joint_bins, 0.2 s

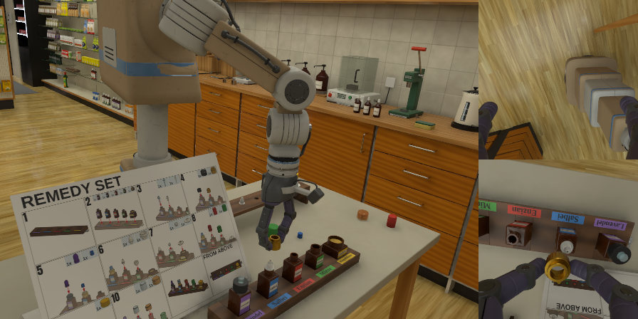R joints 86 117 -116 96 -60 -1 -133, 63 -640 141, 0 0 -100, -93 -36 0, 21, tips 0 -20 145, 0 18 146. L joints -26 147 34 114 -59 40 -114, 344 322 418, 0 0 -100, 0 -100 0, 126, tips 0 75 146, 0 -74 147. Torso joints 688. Base. Camera -344 -1199 547, 46 82 -33, 88 -47 6

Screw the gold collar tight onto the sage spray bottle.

130 128 119 118 135 133 111 12 128 128 128 128 128 128 128 128 128 128 128 128 128 255 128 128 128 128 128 128 128 128 128 128
